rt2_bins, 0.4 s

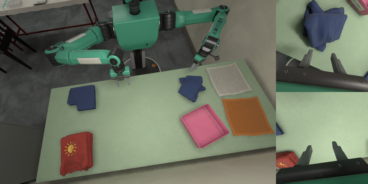R 535 -147 253, 25 0 -97, 0 100 0, 59. L 436 377 140, 28 -30 -91, 47 -79 40, 53. Base. Camera 916 -61 947, -41 0 -91, 14 99 -6

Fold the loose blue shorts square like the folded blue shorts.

0 128 128 128 128 128 128 118 116 144 106 98 115 171 138 128 128 128
